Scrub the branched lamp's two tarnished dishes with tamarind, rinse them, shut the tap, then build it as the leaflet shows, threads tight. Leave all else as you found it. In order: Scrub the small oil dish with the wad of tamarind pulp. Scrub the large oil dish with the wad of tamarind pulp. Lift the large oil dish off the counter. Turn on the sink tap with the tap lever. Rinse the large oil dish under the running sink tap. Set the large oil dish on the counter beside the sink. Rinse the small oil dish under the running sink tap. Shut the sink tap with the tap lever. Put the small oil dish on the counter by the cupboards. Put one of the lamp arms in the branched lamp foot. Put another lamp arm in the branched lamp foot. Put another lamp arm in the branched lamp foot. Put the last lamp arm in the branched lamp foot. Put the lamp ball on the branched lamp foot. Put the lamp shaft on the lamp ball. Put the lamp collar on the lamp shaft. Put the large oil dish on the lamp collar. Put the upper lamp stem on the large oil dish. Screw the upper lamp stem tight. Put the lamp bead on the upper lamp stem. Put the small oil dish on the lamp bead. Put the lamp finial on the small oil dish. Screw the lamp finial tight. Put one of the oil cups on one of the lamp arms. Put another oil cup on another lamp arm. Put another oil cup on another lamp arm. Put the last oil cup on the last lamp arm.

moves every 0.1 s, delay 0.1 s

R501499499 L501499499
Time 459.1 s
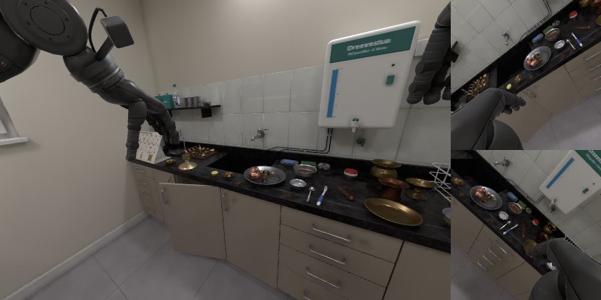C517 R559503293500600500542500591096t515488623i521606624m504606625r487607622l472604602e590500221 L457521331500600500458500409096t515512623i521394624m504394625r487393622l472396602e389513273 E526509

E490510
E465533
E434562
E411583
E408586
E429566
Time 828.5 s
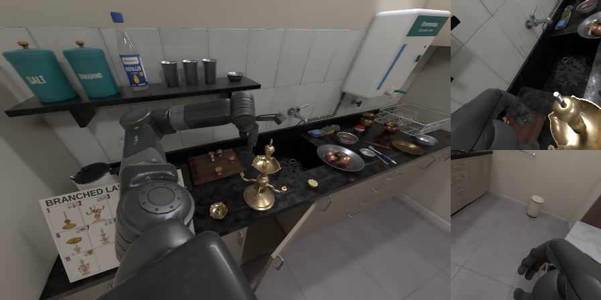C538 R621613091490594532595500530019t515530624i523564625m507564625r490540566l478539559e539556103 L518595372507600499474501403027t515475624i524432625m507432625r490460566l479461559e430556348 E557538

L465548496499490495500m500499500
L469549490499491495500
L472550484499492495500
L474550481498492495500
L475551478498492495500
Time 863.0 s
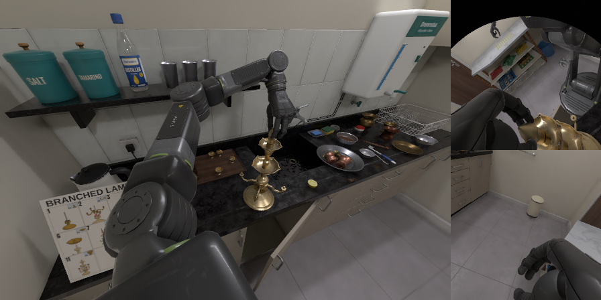C538 R621614091490594532595500530019t515530624i523564625m507564625r490540566l478539559e538556103 L538572366499600499476500597021t513471624i524434626m506435625r490458556l478458551e471543359 E557538

L499501502500458500500t500502500i500498500m500498500e459503498
L499500502501450500500
L499500501500448500500
L501500501500448499500m500502499
L501500501500447499500
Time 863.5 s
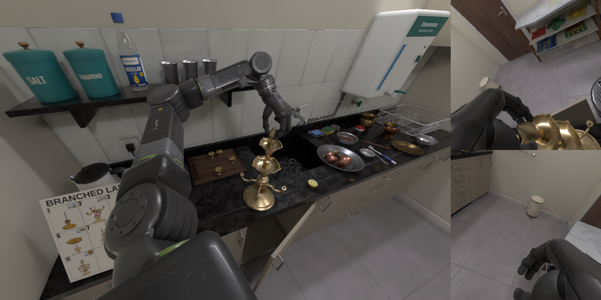C538 R621613091490594532595500530019t515530624i523564625m507564625r490540566l478539559e538556103 L538572366499600500415499553026t513473624i524432626m506431625r490458556l478458551e452546357 E557538

L501499502501447499500
L501498501500447499500i499501499m500502499
L501499501500448499500m500502499
L501499501500449499500i499502499
L501500501501449500500e503492500
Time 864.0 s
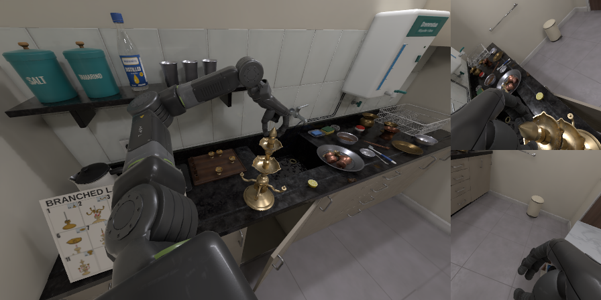C538 R621613091490594532595500530019t515530624i523564625m507564625r490540566l478539559e538556103 L538572366499600499405499469025t513473624i523432625m506433624r490458556l478458551e442549354 E557538

L501500501501449500500m500500501
L502500501500448500500
L502500501500448500500i500502500
L502500501500448500500e535474504
L501500501500456501500t502497500i501503500m501504500r500502510l501503509
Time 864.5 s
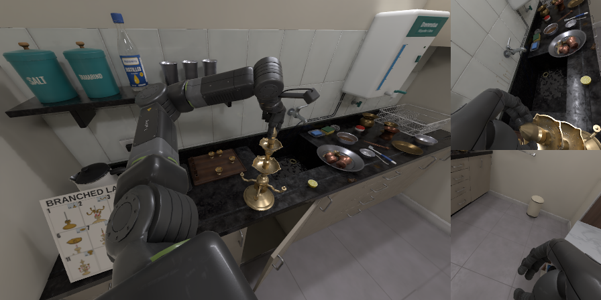C538 R621613091490594532595500530019t515530624i523564625m507564625r490540566l478539559e538556103 L539572365500600499461499408025t513473624i523433625m506433625r490458556l478458551e453541356 E557538

L500500502500472501500t502496500i501504500m501505500
L500500502500495501500t502501500i501504500m500505500
L500501502500522500500t502498500i500501500m500501500
L500501502499541500500t502489498i499503499m499504498r500500499l500500499
L499501501499550500500t502481495i498506498m500506497r500500497l500500497
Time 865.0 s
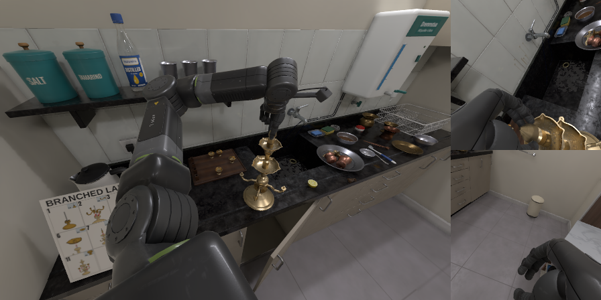C538 R621613091490594532595500530019t515530624i523564625m507564625r490540566l478539559e538556103 L538572366500600500458500409022t515472624i524435625m506437625r490460565l479461559e452541356 E557538

L500501501499551500500t501480494i498509497m500508496l501500497
L501501502499551500500t500481494i499512497m500510496r500500497l501499497
L501501502499552500500r500500497
L500501502499552499500l500500498
L500501502499552499500t500481494r500500497l500500498e500501500
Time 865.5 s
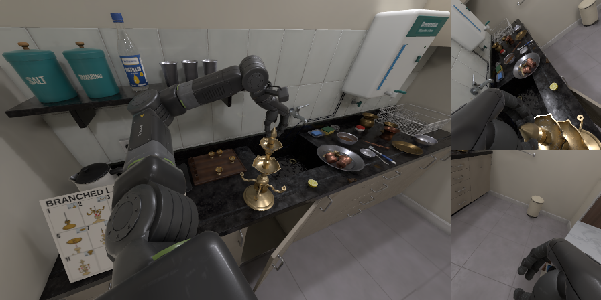C538 R621613091490594532595500530019t515530624i523564625m507564625r490540566l478539559e538556103 L539572366499600500404499472019t515470624i525435626m506437625r490460561l479460555e442548354 E557538

L500501501499551499500
L500501501499551500500r500499497l500499498
L500501502499551500500
L500501502500552500500
L500501502500552500500t501482494r500499499l500499498e540489507
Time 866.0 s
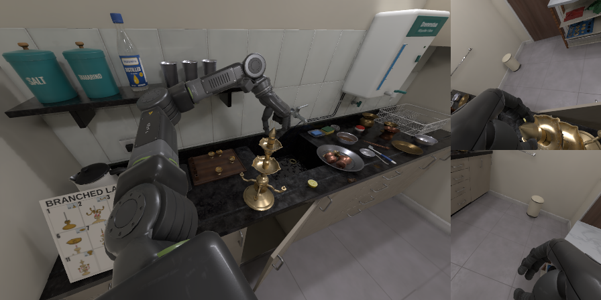C538 R621614091490594532595500530019t515530624i523564625m507564625r490540566l478539559e538556103 L539572366500600500416500554019t514470624i525435626m506437625r490459557l479459552e452546357 E557538

L499501502500552500500
L499501502499552501500
L499501502499545501500t500489497i498507498m500506498
L499501502500528501500t501498500i500501500m500501500l500500501
L499501502500504500500t501501500i500499500m500499500e502498499
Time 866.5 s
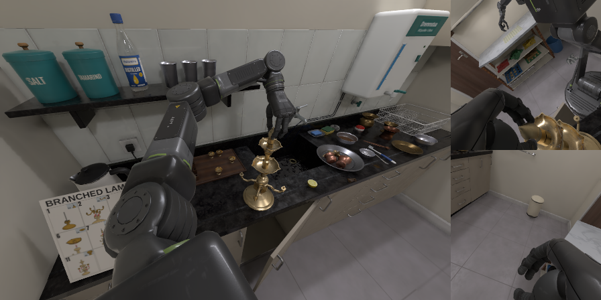C538 R621614091490594532595500530019t515530624i523564625m507564625r490540566l478539559e537556103 L538572366500600499475501597020t514471624i524435626m506436626r490458557l478459551e470543359 E557538

L498501502501478500500t500501500i500498500m500499500e477499499
L498501502501459500500t500502500i500498500m500498500
L498501502501450500500t500502500i500498500m500498500
L500501502500447500500i500498500m500500499
L501500502500447500500
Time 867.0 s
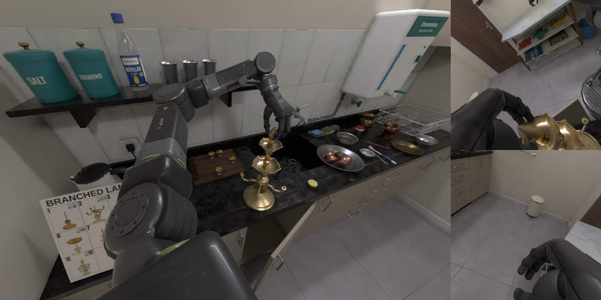C538 R621613091490594532595500530019t515530624i523564625m507564625r490540566l478539559e538556103 L538573366499600500426499567027t514473624i525431626m506431626r490458557l478459552e456545358 E557538

L502499501500447500500
L501499501501447499500m500502499
L501499501501448499500e474504492
L501499501501449499500
L501499500500449499500
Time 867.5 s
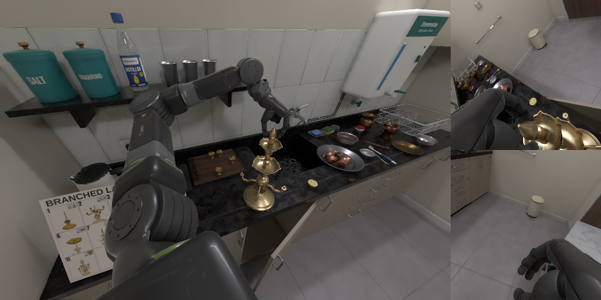C538 R621613091490594532595500530019t515530624i523564625m507564625r490540566l478539559e538556103 L538572366498600500401498486027t514474624i525431626m506433625r490458557l478459552e442548354 E557538

L502500500500448499500
L502499501500448500500
L502499501501449500500
L501499501501449500500t501500500i500501500m500499501r500501504l501502502e528477504
L501500501501449500500l500501503
